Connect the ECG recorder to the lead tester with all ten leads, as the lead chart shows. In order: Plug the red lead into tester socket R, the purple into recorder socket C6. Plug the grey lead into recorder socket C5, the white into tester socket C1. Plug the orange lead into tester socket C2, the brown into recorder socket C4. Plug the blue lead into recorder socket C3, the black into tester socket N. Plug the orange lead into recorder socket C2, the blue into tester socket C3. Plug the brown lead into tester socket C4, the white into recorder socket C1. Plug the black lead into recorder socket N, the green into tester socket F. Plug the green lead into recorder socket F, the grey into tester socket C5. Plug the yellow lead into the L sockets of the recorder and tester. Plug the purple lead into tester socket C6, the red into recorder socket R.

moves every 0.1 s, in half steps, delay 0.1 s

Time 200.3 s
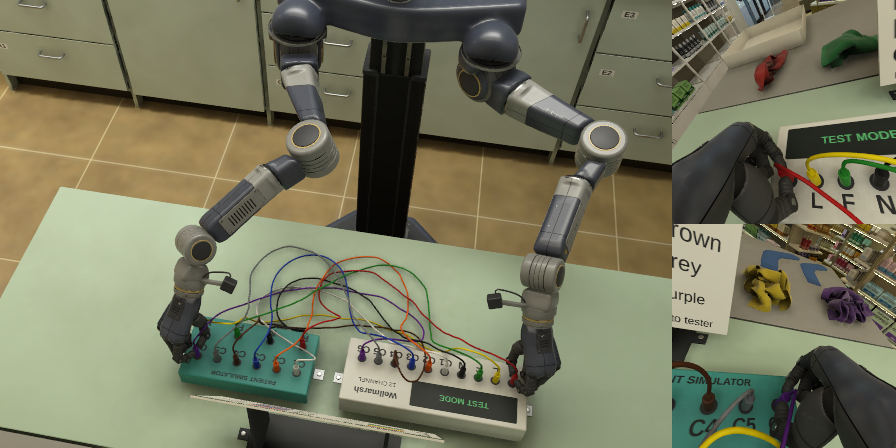C553 R433842426520597486443500418002t517533607i518558608m507544574r490540566l479539560e493771505 L594838411477597494474500596001t517466606i519442608m506457574r490459566l478461560e638772507

Rt503520488i504482488m500500497l501500497 Lt502482489i503517488m500500497l501500497
R499500504m500500497r500500497l501501497 Lt503481489i503518488m500500497r500500497
Rt502517490i504483489m500500497r500500497 Lm500500497r500500497l501500498
Rt501513493i503487492m500500497r500500497l500500498 Lm500500497r500500497l500500498
Rt501510495i502489494m500500497r500500497l500500498 Lm500500497r500500497l500500498
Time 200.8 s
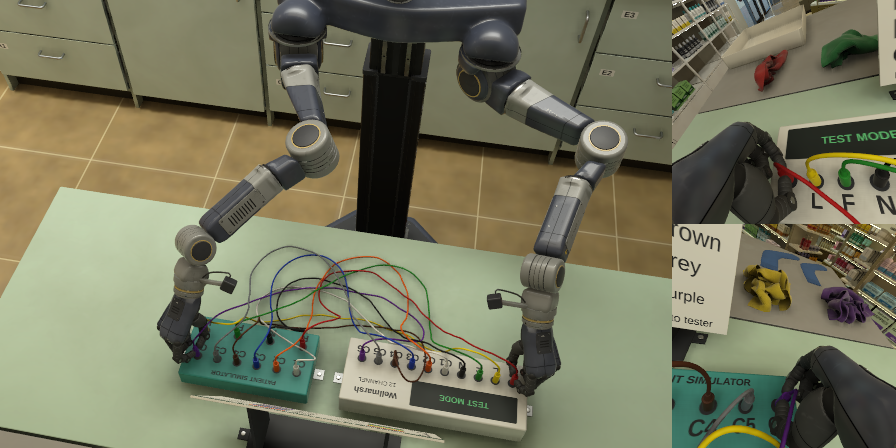C553 R433842426520597486443500418000t518535606i518558608m507544569r490540561l479540555e493772505 L594838411477597494474500596000t517464606i519442608m507457569r490460561l479461556e638772507

Rt501512494i503488493m500500497l500500498
Rt501514492i503486491m500500497r500501497l500501498 L500500503m500500497r500499497l500499498
Rt501516491i501484490m500500497l500501498 Lt502484490i503517489m500500497l500499498
R500502503m500500497 L499502504t502488493i503513492m500500497l500499498
R499508504t504517490i501482488m500501498r499501499l500501499 L499506504t501492496i501509495m500499498r499499498l500499498
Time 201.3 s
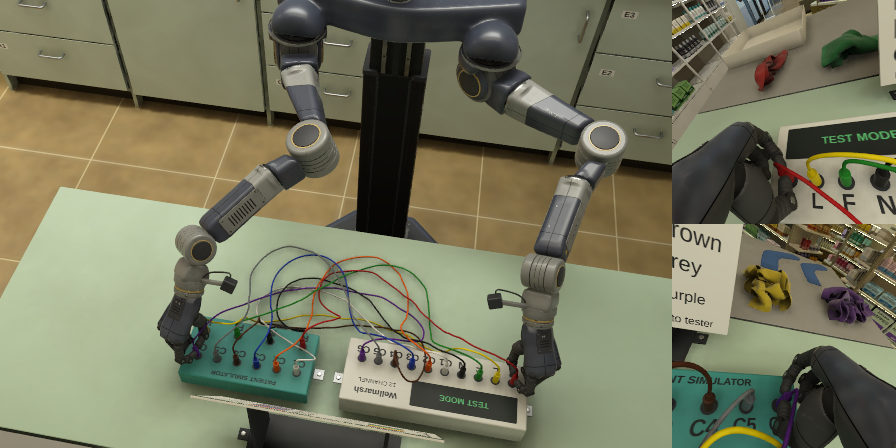C553 R433841426520597486443500418000t516536606i520558609m507544565r491541557l479540552e493771505 L595838411477597494474500596000t518464606i519442608m507456564r491459557l479460552e638772507

R498514506t504519488i503480486r499501499 L499512504t501491496i502510495
R498518506l500501499 L499514504t501489494i502512493m500499499r499499499l500499499
R498520506r500501499 L496516505t501487493i503514492r500498500
R498522506 L496520505t501485492i503515491
R499526507 L496522505t502483491i504517490r500499500
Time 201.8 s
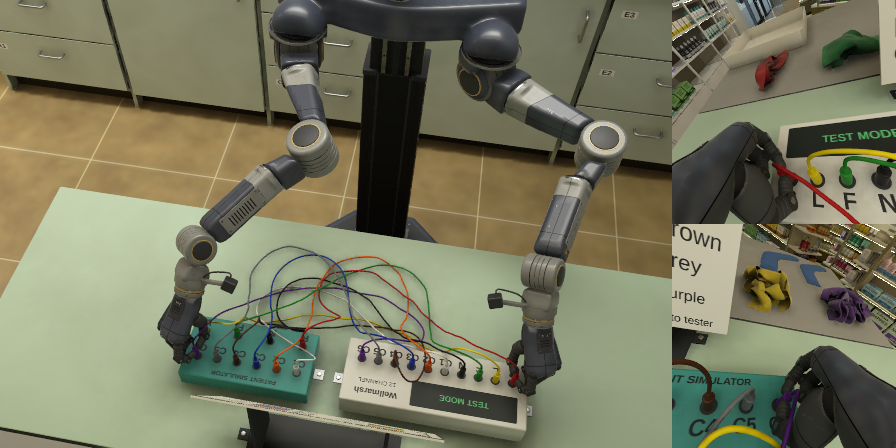C553 R433842426520597485443499418001t517535606i519558608m507545563r490542556l478542551e492772505 L595839411477597493473501596001t518465605i518442607m507455562r490457556l478458551e638773508

R499528507 L498524506t502482489i504518488
R501528506503500500500 L496524505t502482490
R501530506 L496524505
hold
hold
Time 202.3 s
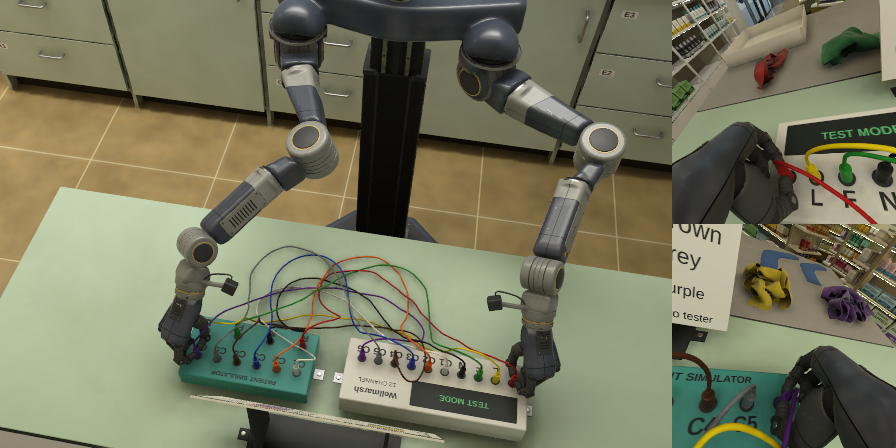C553 R433844426520597485443499418001t518535606i519558608m507545563r490543556l478542551e492773505 L595841411477597493474501596001t519464605i518442607m507455562r490457556l478458551e638774507

hold
R499510504t502519489i504481488 L498508503t501487494i503514493
R499502502t502513493i503487492m500500503r500499502l500499501 L499500502t500496498i501504498e498496499
R499500502t500502498i500499497m500500506r500498506l500499503 Lt500501500i500499500e498496499
Rt500495502i499507499m500499510r500497507l501498505 L498500503t500503501i500498500
R498500503t500494501i499508500r500499507 L500498503t500504500i499496500
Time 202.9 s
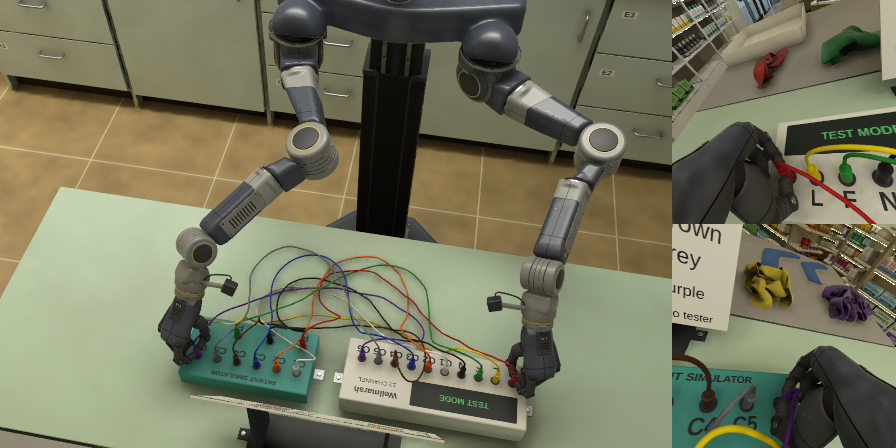C553 R433844426520597486443500418001t518535605i518558607m507544567r490541560l478541553e492773505 L595841411477597494474500596002t519465605i519442607m507455562r490457556l478458551e638773507

R495498506t500493501i499507501l500499502 L502496504t500504500i499496500
R490494510i500502500m499500502r500500502l500500502 L508492506i499496500m500501502r500501502l500501501
R483486515r500500501 L515486507i500497500m500501506r500502504l500502504
R471470523i500499500r500500501l500500502e488478499 L527474511t500501501r500503505l501503504
R460454532498498499500l500500502 L536462516500502503500t499501501m500500506r500501506l501501505
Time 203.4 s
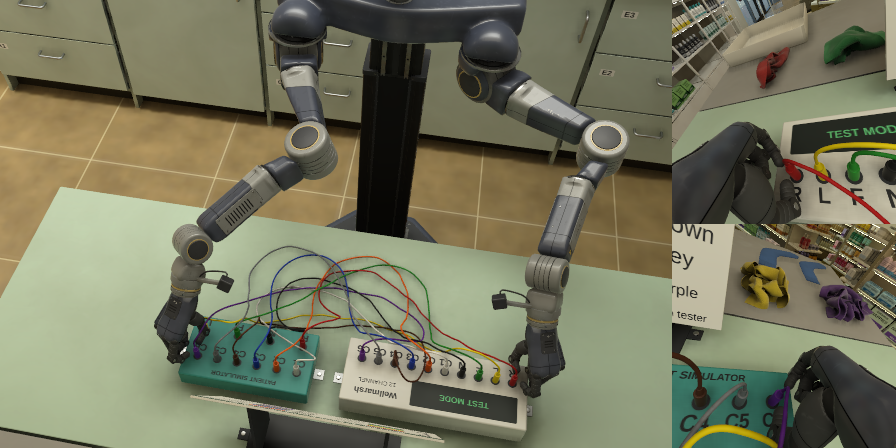C553 R431842428520597486443500418012t518527606i518565607m506544574r490540565l478540557e492772505 L598839412477597494474500596008t518470605i518436607m507456566r490458559l478460553e639773509

R454440542496490492500t500501500 L545450520499506507500m500500506
R453434552492484484500t500502500 L549444526499512512500m500500505r500499503l500500503e535494543
R460432560490482480500l501500501 L546440532498516516500r500500502e536500548
R472434567492480481500 L541438535498518519500l500500502
R485438574492482484500e463450509 L536440541497518520500m500500501r500501501
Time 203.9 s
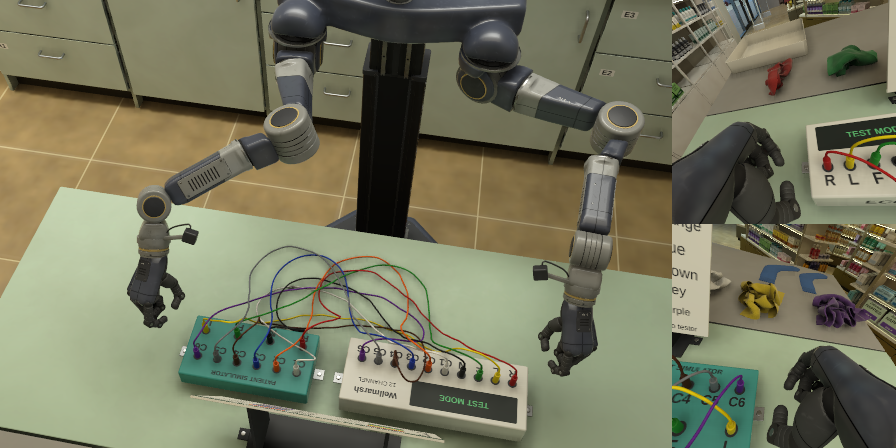C553 R420825441532593483453501412010t518529606i518565608m506543574r490540566l479539559e482761505 L610825418467594495483499599009t518471606i518436607m507456573r490459564l478461558e648770520

R492444581492484484500e469452511 L532444546498518519500r500501501
R500452584494484485500e473458512 L526450551499518517500
R504460582496486486500e479466511 L520458552499516517500r500500501
R507470572496490489500e485474509 L514466544499512514500
R507478559497492490500 L510476539500508510500
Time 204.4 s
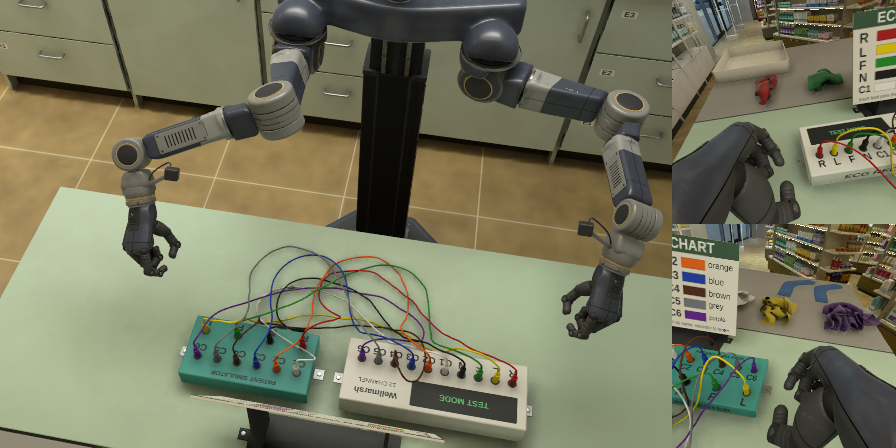C553 R420811462546587483465500406010t518529606i518565608m506543574r490540566l479539559e475748508 L617811431451587500498499600009t518471606i518436607m507456574r490460566l478461559e655775533

R505484545498494493500 L506482531499506507500
R504488534498496496500 L503488525499506504500
R502494520 L500492516500504503500
R501500508501498498500
hold
